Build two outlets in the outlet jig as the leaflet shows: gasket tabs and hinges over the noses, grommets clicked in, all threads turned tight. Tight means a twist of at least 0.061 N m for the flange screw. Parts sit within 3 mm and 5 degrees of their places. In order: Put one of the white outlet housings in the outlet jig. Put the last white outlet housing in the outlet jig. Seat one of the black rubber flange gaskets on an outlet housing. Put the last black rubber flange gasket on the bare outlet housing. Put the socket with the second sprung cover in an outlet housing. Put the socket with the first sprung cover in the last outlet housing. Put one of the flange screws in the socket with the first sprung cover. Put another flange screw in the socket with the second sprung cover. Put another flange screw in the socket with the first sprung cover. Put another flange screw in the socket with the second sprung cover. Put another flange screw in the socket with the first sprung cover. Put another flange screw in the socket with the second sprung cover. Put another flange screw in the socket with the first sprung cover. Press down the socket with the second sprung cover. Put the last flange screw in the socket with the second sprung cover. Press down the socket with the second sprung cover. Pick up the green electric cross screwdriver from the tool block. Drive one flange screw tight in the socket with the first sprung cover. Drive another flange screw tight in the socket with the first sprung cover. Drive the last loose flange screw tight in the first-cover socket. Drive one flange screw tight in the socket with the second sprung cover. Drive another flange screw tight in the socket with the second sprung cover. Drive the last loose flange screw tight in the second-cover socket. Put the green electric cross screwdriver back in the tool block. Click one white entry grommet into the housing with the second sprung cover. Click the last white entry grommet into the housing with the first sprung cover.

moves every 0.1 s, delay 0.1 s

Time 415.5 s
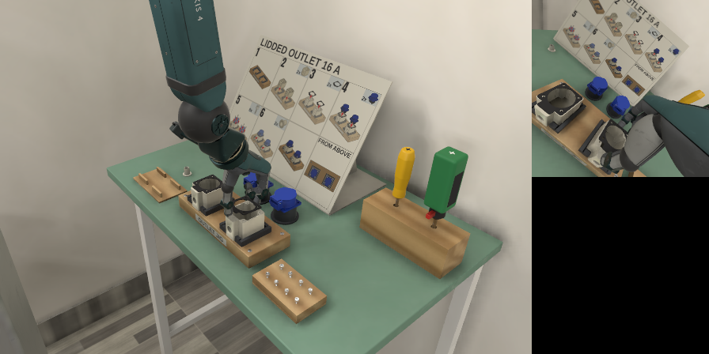C533 R498627428487599499576510564033t515512625i515578626m506543572e471486392

R499501500
R499502500t500501500i500499500
R500502500t500499500i500501500
R500502500t500496500i500504500
R500503500t500494500i500506500
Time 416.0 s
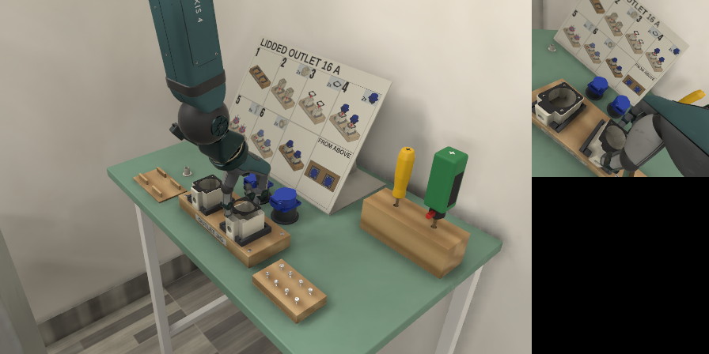C533 R498627428487599499576510564034t515512625i515577626m506543572e471487392

R500504499t500491500i500514500m500500501
Rt500496500i500514500
R499503500i500512499
Rm500500501
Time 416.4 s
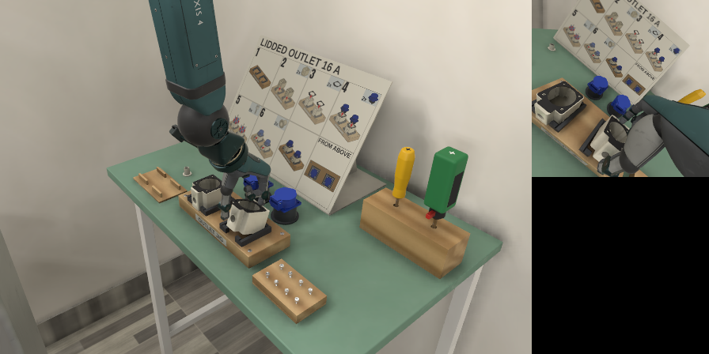C533 R498628428488599499576510564048t515505625i515592626m506543573e471487392

hold
Ri500499500
Ri501498500
Ri501497501
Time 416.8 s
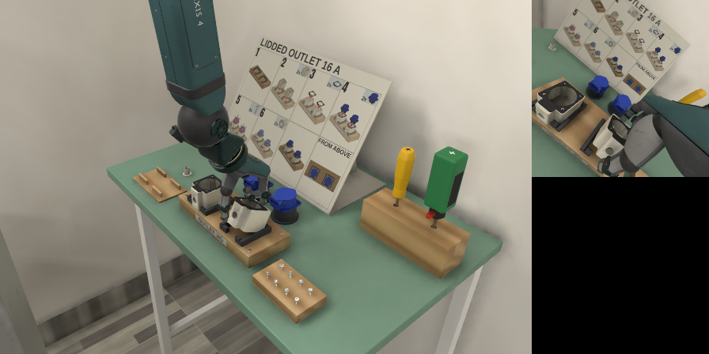C533 R498628428487599499576510564049t515505625i515594625m506543574e471488392

R499500499i500496501
R498499498i500496501
R497499498i500495500
R497500498
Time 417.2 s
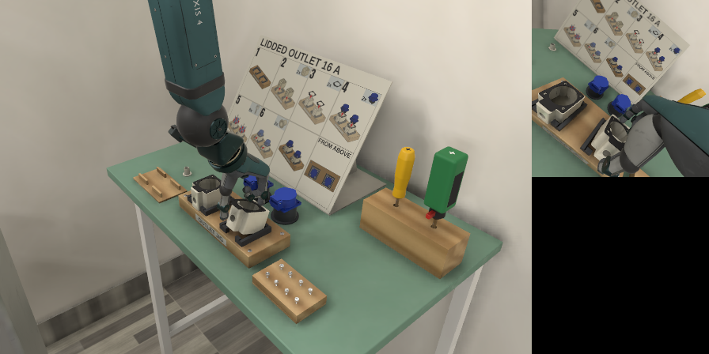C533 R498628427488599499576510564047t515505625i515591625m506543574e471487392

R497500498i500497500
R497500497
R497500497
R497500498
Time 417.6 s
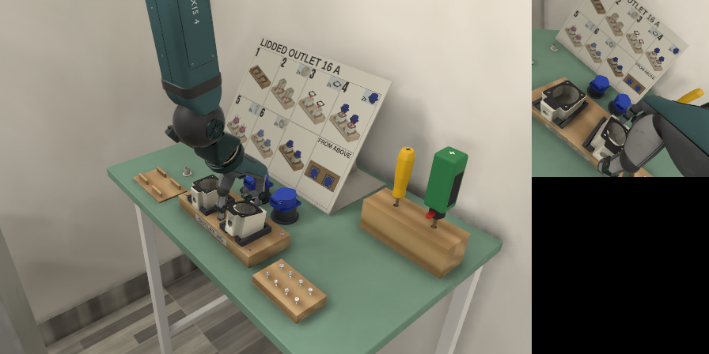C533 R497627426488599499576510564046t515505625i515589625m506543574e471486392

R497500498
R497500498
Ri500495501
hold
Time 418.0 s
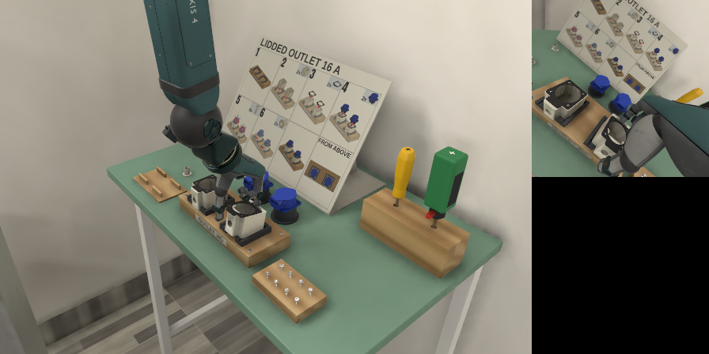C533 R496627426488599499576510564047t515505625i515592625m506543574e471486392

Ri500493501
hold
R499500499500500500500i500492500
R499496499502500498500i500492500
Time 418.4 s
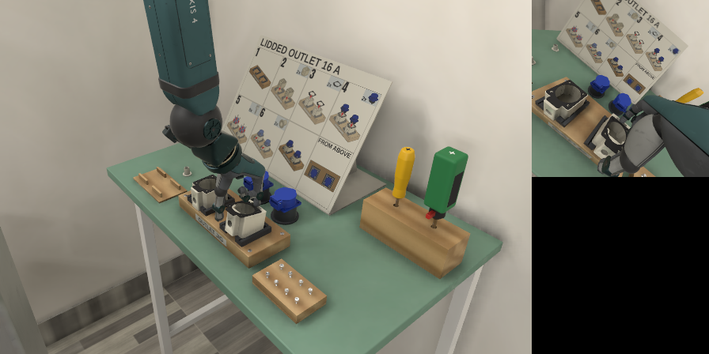C533 R496627426488599500576510564047t515505625i515591626m506543574e471486392

R498493499505500495500i500491500
R497495499510499490500
R497498499513498485500
R497500498515498483500i500503500
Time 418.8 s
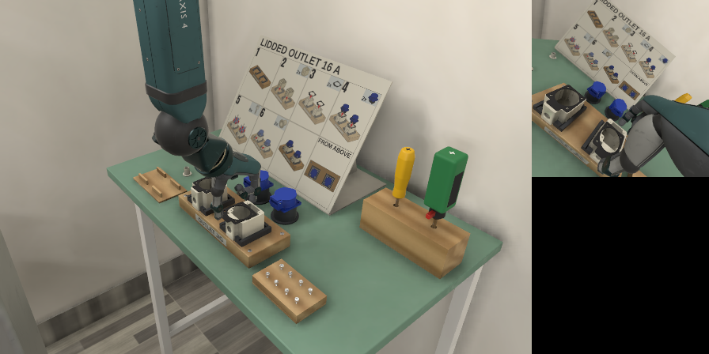C533 R495625426499599511575494565043t515505625i515583625m506543574e471486392

R497501498515499483500i500505500
R498505498514499484500i500505500
R499510499513499486500i500503500
R500512500510500490500
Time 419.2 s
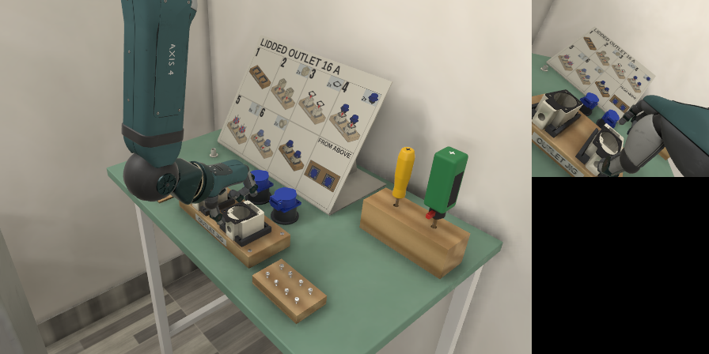C533 R495626425521593532569463562045t515505625i515587626m506543574e473498395

R500511500506500495500
R501507500
R500503500501500499500
R500500500
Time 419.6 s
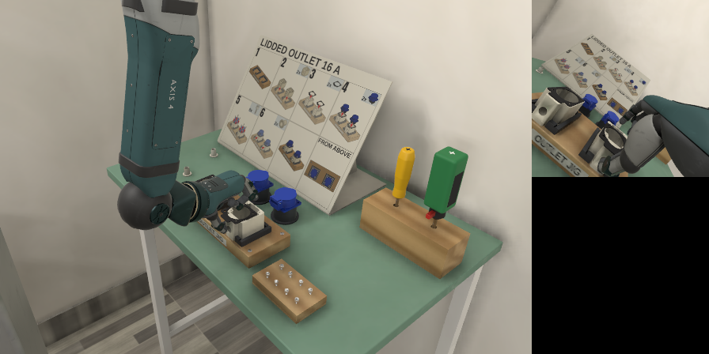C533 R496630426527588538566454559046t515505625i515588626m506543574e475509397

hold
hold
hold
R502502501
R503503502
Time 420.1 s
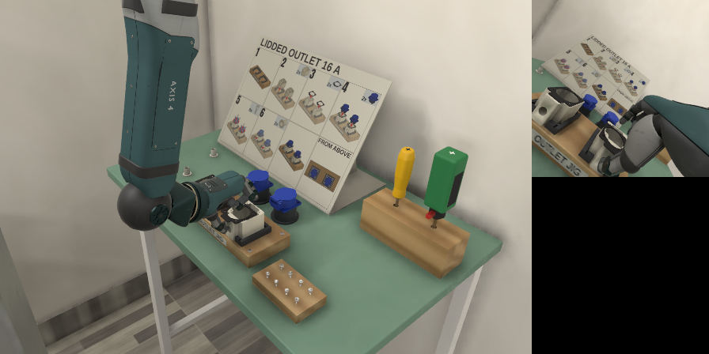C533 R496630426527588539566454559046t515505625i515588626m506543574e475510397

R503503502
R502502502
R502502501
R502502501
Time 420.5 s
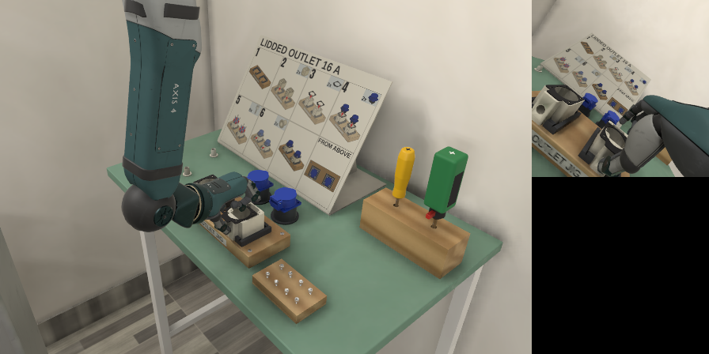C533 R497631427527588539566454559046t515505625i515588626m506543574e475511397

hold
hold
R499501499
R498501498
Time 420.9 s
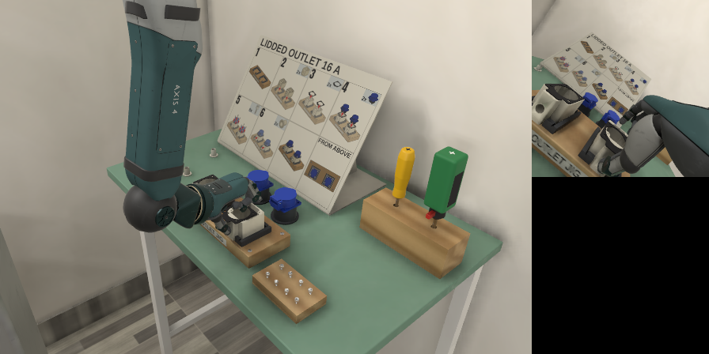C533 R497631427527588539566454559046t515505625i515588626m506543574e475511397

R497500497
R496500497
R497500498
hold
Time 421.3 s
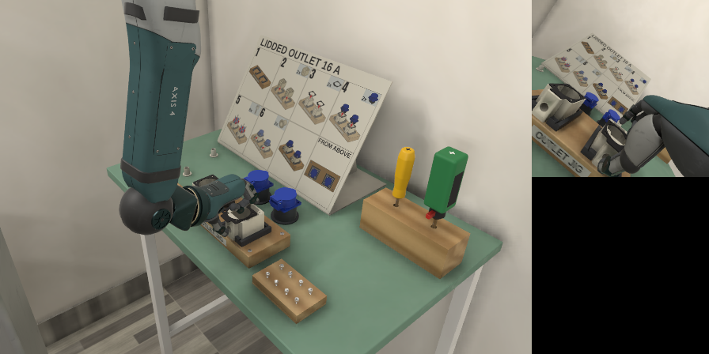C533 R496632426527588539566454559046t515505625i515588626m506543574e475512397

hold
R494496495498500502500
R489493490495500505500
R490491490489500510500
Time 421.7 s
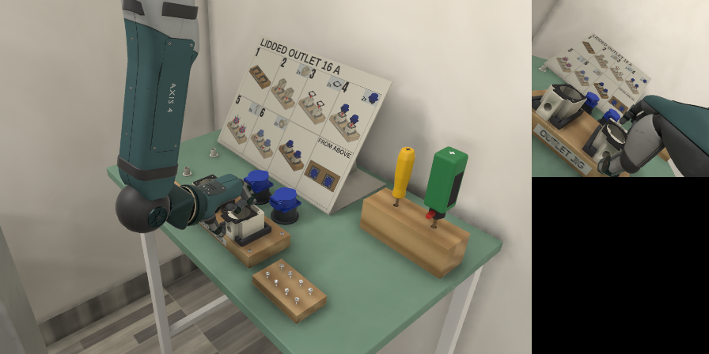C533 R494631424525590537567456560046t515505625i515588626m506543574e475510397

R493493492485500514500
R496500495488500511500
R498507497494500506500
R499507499
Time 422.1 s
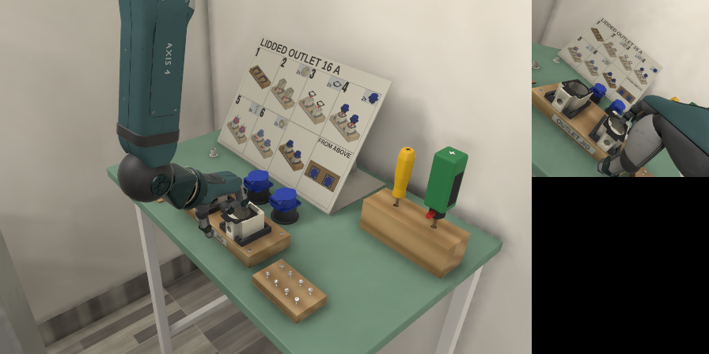C533 R491630420511597521572478566046t515505625i515588626m506543574e473498395

R500502500499500501500
hold
hold
R502500501
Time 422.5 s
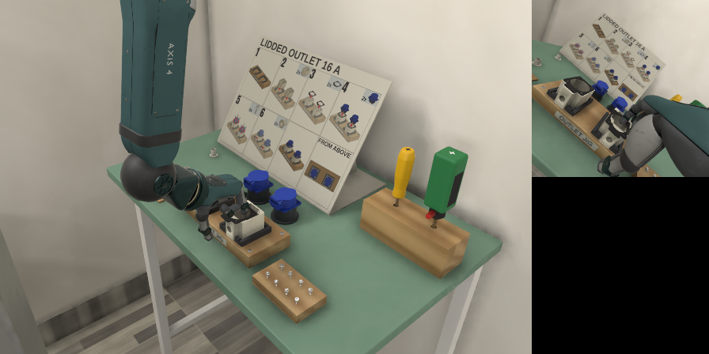C533 R490631420510598519572480566046t515505625i515588626m506543574e473498395

R505501502
R506501502500501500500
R505500502
R504499503
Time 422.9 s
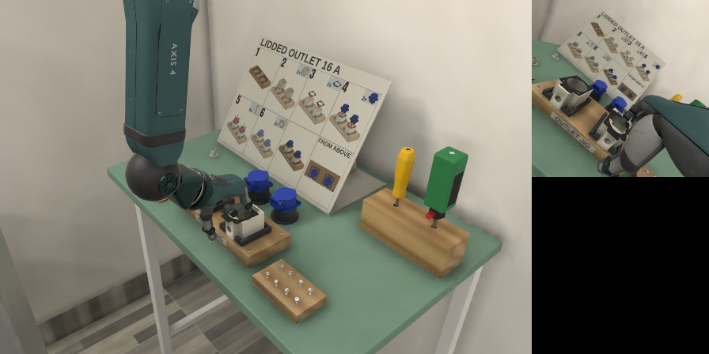C533 R492631421510598519573480565046t515505625i515588626m506543574e474498395

R504499503
R503500502
R503500501
hold
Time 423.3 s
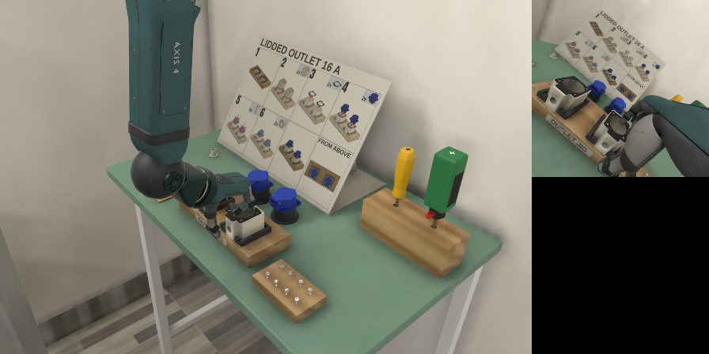C533 R494631422510598519573480565046t515505625i515588626m506543574e474498394

hold
hold
R501500501
hold
hold
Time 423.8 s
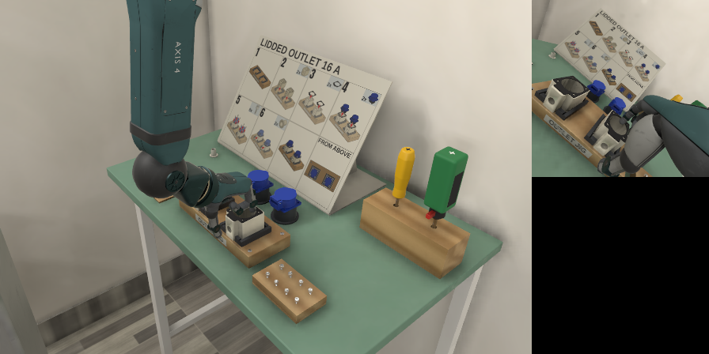C533 R494631422510598519573480565046t515505625i515588626m506543574e474498394

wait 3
R496487498501500500500
R495475500501500501500
R510478514498501504500
R528487531495501507500
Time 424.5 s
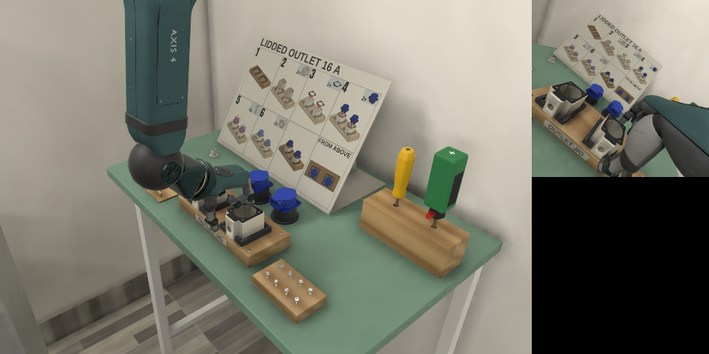C533 R493626422510598520573480565046t515505625i515588626m506543574e473492393

R537494539494501507500
R536498538495501507500
R531500533496501506500
R525502526496501505500
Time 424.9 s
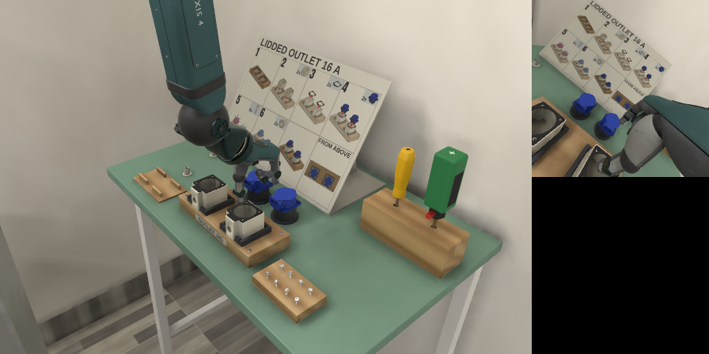C533 R507623437500599512576493565046t515505625i515588626m506543574e471488393

R518507518497501504500
R511509511
R505507505
R501502501500500500500
